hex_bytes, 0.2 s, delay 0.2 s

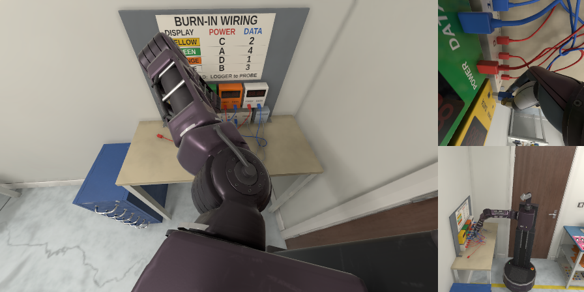R -159 474 574, -81 12 57, 0 98 -20, 3, tips 13 27 105, 14 47 107, 6 38 53, -9 36 47, -18 35 42. Base. Head -78 52. Camera 609, 0 79 61, 100 0 0

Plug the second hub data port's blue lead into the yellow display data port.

8287F181F800800800FFF80E8057FF800800800800800800800800800800800800800800800800800
